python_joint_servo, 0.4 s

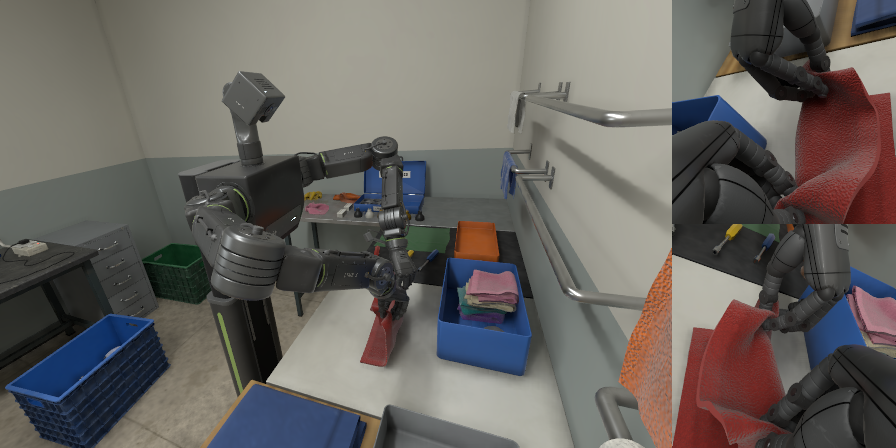R joints 96 41 -121 111 89 -30 9, 444 -71 918, -18 0 -98, 49 87 -9, 3, tips 14 28 106, 21 41 105, 4 45 106, -11 39 103, -23 40 92. L joints 100 34 -125 113 68 -31 45, 442 42 918, -18 0 -98, -66 75 12, 1, tips 12 -33 104, 18 -46 105, 3 -46 106, -11 -40 103, -23 -42 92. Torso joints 762. Base. Camera 618 -715 1447, -38 84 -38, 92 38 -9
right.servo_j([1.680, 0.715, -2.115, 1.931, 1.554, -0.530, 0.165])
right.gripper.move(0.003)
right.move_thumb(0.014, 0.028, 0.106)
right.move_index(0.021, 0.041, 0.105)
right.move_middle(0.004, 0.045, 0.106)
right.move_ring(-0.011, 0.039, 0.103)
right.move_little(-0.023, 0.040, 0.092)
left.servo_j([1.745, 0.592, -2.188, 1.981, 1.195, -0.536, 0.789])
left.gripper.move(0.001)
left.move_thumb(0.012, -0.033, 0.104)
left.move_index(0.018, -0.046, 0.105)
left.move_middle(0.003, -0.046, 0.106)
left.move_ring(-0.011, -0.040, 0.103)
left.move_little(-0.023, -0.042, 0.092)
torso.move(0.762)
base.move(0.000, 0.000, 0.000)

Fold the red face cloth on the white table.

right.servo_j([1.614, 0.685, -2.122, 1.856, 1.314, -0.436, 0.261])
right.gripper.move(0.000)
right.move_thumb(0.015, 0.054, 0.096)
right.move_index(0.016, 0.030, 0.100)
right.move_middle(0.004, 0.038, 0.102)
right.move_ring(-0.011, 0.038, 0.102)
left.servo_j([1.624, 0.589, -2.138, 1.908, 0.900, -0.547, 0.904])
left.gripper.move(0.000)
left.move_thumb(0.014, -0.049, 0.098)
left.move_index(0.017, -0.037, 0.101)
left.move_middle(0.004, -0.040, 0.103)
left.move_little(-0.023, -0.041, 0.092)
